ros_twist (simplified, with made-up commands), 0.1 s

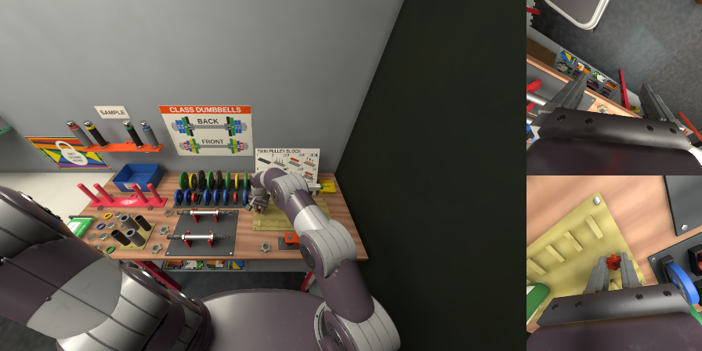R 536 17 783, 0 0 -100, 34 94 0, 24. L 166 402 902, 0 -1 -100, -42 91 0, 94. Base. Camera 24 2 1535, 71 0 -70, 0 -100 0

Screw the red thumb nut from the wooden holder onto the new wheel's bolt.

right_twist: {linear: {x: -0.113, y: -0.096, z: 0.134}, angular: {x: 0.01, y: -0.02, z: 0.64}}
right_gripper: {position: 0.000}
left_twist: {linear: {x: 0.000, y: 0.000, z: 0.000}, angular: {x: 0.00, y: 0.00, z: 0.00}}
left_gripper: {position: 0.094}
cmd_vel: {linear: {x: 0.000, y: 0.000}, angular: {z: 0.00}}
